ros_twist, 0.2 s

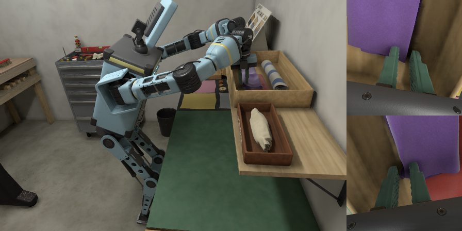R 618 -146 375, 11 -1 -99, 99 -4 11, 16. L 619 105 374, 11 0 -99, -99 5 -11, 16. Base. Camera 460 -1200 833, -15 84 -52, 99 13 -8

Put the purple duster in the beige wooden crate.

right_twist: {linear: {x: -0.001, y: -0.001, z: 0.056}, angular: {x: -0.01, y: -0.09, z: 0.00}}
right_gripper: {position: 0.016}
left_twist: {linear: {x: -0.001, y: -0.003, z: 0.059}, angular: {x: 0.00, y: -0.12, z: 0.00}}
left_gripper: {position: 0.016}
cmd_vel: {linear: {x: 0.000, y: 0.000}, angular: {z: 0.00}}
